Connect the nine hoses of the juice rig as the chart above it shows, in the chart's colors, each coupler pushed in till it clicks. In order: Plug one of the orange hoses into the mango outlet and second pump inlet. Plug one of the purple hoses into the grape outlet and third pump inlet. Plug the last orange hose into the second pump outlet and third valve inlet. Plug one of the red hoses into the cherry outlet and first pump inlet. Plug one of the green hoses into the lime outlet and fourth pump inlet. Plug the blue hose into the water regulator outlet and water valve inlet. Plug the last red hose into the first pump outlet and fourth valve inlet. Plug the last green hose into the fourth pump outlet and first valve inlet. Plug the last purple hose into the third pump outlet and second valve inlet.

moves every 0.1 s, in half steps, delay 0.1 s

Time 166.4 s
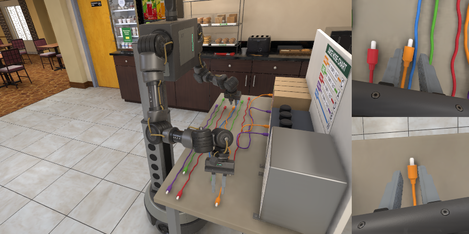C528 R530667395489589456403500526025e473628451 L598670601523589539586500449024e544624646

L500500500
hold
R500506500498502501500 L498502501
R500520500498512501500 L499510503
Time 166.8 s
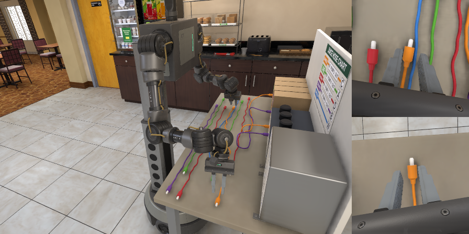C528 R530667395489589456403500526025e473628452 L598670601523589540586500449024e544624646

R499536498500518500500 L500518504498498501500
R501548497500520500500 L499526503
R501548497499516498500 L498530501
R499540498 L498530501
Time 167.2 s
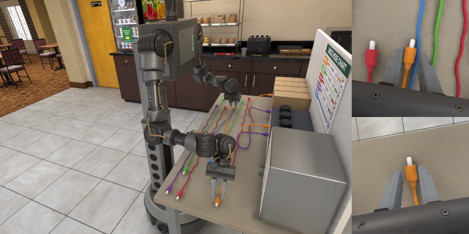C528 R530674395483589457407500537025e472625447 L598675602522589539587500450024e543624646

R498528501 L500524500
R498514501
hold
hold
